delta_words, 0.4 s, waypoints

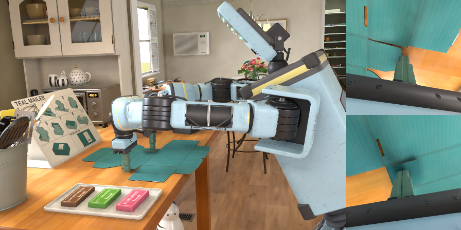R -110 436 1545, -4 99 -16, -29 -16 -94, 0. L -189 441 1290, 0 100 4, -29 4 -95, 0. Base. Camera 1365, -1 19 98, 100 5 0

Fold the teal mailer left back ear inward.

R left 1 down 11 tipaway 0 open 5 L right 6 up 26 away 22 tipaway 11 tipright 3 open 1 B500500500
